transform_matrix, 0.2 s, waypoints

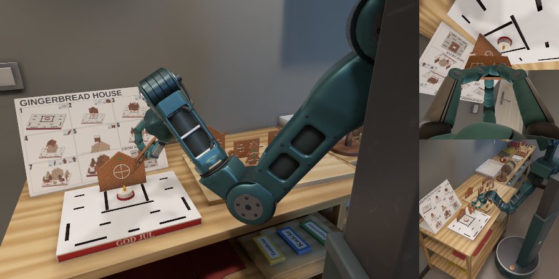R 350 404 163, 40 51 -77, -73 68 7, 3, tips 0 -8 150, 6 3 151, -13 8 152. Base. Camera -325 243 448, 93 0 -36, -1 -100 -2
matrix: -0.557 -0.730 0.396 0.350 -0.532 0.680 0.505 0.404 -0.638 0.070 -0.767 0.163; gripper: 0.003; thumb: 0.000 -0.008 0.150; index: 0.006 0.003 0.151; middle: -0.013 0.008 0.152
base: 0.000 0.000 0.000

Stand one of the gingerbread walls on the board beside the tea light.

matrix: -0.457 -0.846 0.274 0.339 -0.773 0.530 0.349 0.414 -0.440 -0.052 -0.896 0.138; gripper: 0.000; thumb: 0.000 -0.002 0.147; index: -0.006 -0.003 0.144; middle: 0.000 0.000 0.145
